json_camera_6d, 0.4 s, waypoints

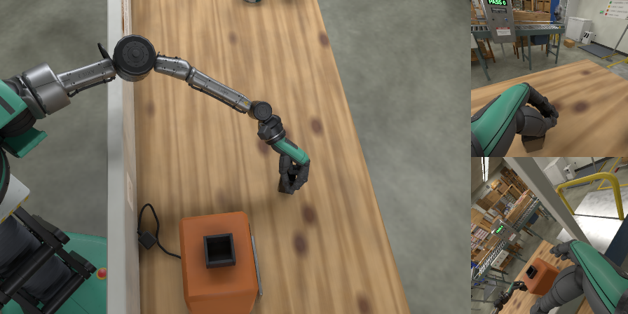R -341 218 632, 62 -45 64, 65 75 -9, 96, tips 15 -12 123, 21 106 124, 4 106 125, -13 107 122, -28 104 102. L 145 82 1215, -9 93 35, -99 -11 5, 0, tips 15 -42 124, 23 -49 125, 6 -50 125, -10 -40 64, -21 -39 59. Camera 1175, 3 -48 -88
{"right": {"position": [-0.341, 0.218, 0.632], "rotation": [0.445, -0.474, -0.760, 0.650, 0.754, -0.090], "gripper": 0.096, "thumb": [0.015, -0.012, 0.123], "index": [0.021, 0.106, 0.124], "middle": [0.004, 0.106, 0.125], "ring": [-0.013, 0.107, 0.122], "little": [-0.028, 0.104, 0.102]}, "left": {"position": [0.145, 0.082, 1.215], "rotation": [-0.089, 0.338, -0.937, -0.992, -0.115, 0.053], "gripper": 0.000, "thumb": [0.015, -0.042, 0.124], "index": [0.023, -0.049, 0.125], "middle": [0.006, -0.050, 0.125], "ring": [-0.010, -0.040, 0.064], "little": [-0.021, -0.039, 0.059]}}

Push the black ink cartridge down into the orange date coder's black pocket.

{"right": {"position": [-0.337, 0.219, 0.633], "rotation": [0.448, -0.473, -0.759, 0.649, 0.756, -0.088], "gripper": 0.096, "thumb": [0.015, -0.012, 0.123], "index": [0.021, 0.106, 0.124], "middle": [0.004, 0.106, 0.125], "ring": [-0.013, 0.107, 0.122], "little": [-0.028, 0.104, 0.102]}, "left": {"position": [0.142, 0.087, 1.220], "rotation": [-0.079, 0.320, -0.944, -0.991, -0.130, 0.039], "gripper": 0.001, "thumb": [0.015, -0.041, 0.125], "index": [0.024, -0.053, 0.126], "middle": [0.007, -0.053, 0.126], "ring": [-0.010, -0.041, 0.061], "little": [-0.020, -0.040, 0.056]}}
